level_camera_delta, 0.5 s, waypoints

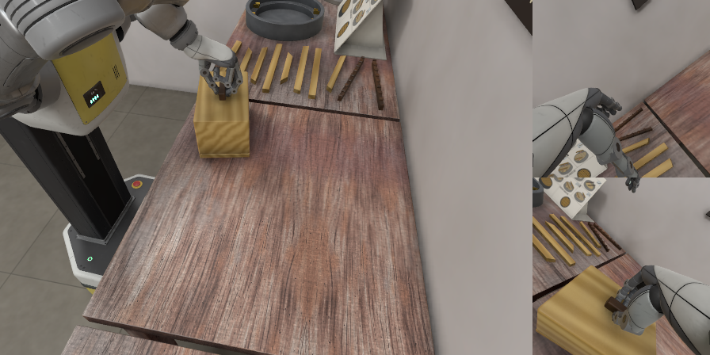R -95 471 693, 4 100 0, 100 -4 9, 11, tips 17 38 133, 25 65 135, 6 64 135, -11 46 60. L 137 302 896, 3 100 -1, -98 3 22, 104, tips 9 10 133, 25 -112 135, 6 -113 135, -11 -113 131. Camera 608, 2 76 65, 100 -3 0

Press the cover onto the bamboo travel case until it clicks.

R502495500500501500489t503525490i498487495m500486494r500500500 L501500500500500500500
